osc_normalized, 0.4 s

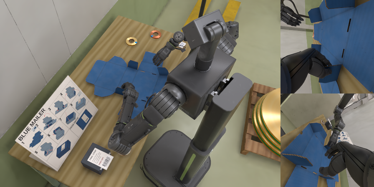R 402 -184 132, 34 21 -92, -16 97 17, 36, tips 13 15 104, 18 63 105, 4 64 105, -11 64 102, -23 66 92. L 445 85 50, 60 18 -78, -22 97 6, 2, tips 9 -31 104, 17 -46 106, 3 -45 104, -11 -43 102, -25 -41 92. Base. Camera -200 662 1328, 37 -41 -83, -74 -68 1

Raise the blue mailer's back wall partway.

[-0.003, 0.000, 0.001, 0.000, 0.000, 0.000, 0.09, 0.000, 0.000, 0.000, 0.000, 0.000, 0.000, 0.000, 0.000, 0.000, 0.000, 0.000, 0.000, 0.000, 0.000, 0.000, 0.035, 0.025, 0.052, -0.198, 0.485, 0.000, 0.27, 0.014, 0.082, 0.001, 0.001, -0.091, -0.006, 0.000, -0.085, 0.000, 0.000, -0.099, -0.001, 0.010, -0.123, -0.003, 0.000, 0.000, 0.000]
